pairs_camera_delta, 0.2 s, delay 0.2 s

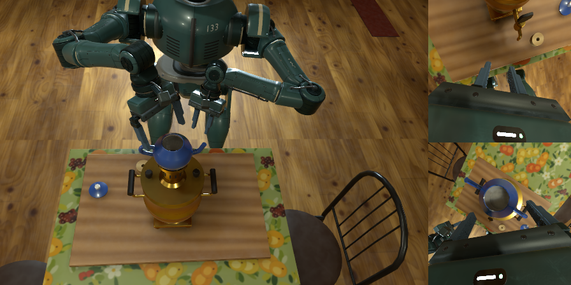R -128 -27 932, 20 78 59, -66 55 -51, 110. L -45 -52 1240, -24 80 54, -90 -40 19, 38. Base. Camera 1152, 9 -61 -79

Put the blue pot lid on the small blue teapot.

R: position x=-65 y=-9 z=+33 rotation rx=-0.6 ry=+6.5 rz=+8.5 | L: position x=+0 y=+0 z=+0
